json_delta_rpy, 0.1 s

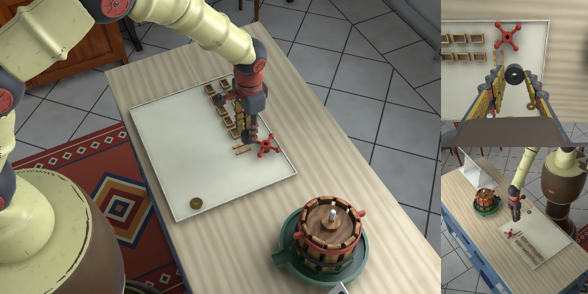R 635 -51 162, 0 1 -100, -23 -97 -1, 37. Base. Camera 126 -645 1163, 34 48 -81, 78 -62 -5

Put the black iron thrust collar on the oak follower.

{"arm": {"position": {"x": -3.1, "y": -27.4, "z": 10.7}, "grip": 0.21}}
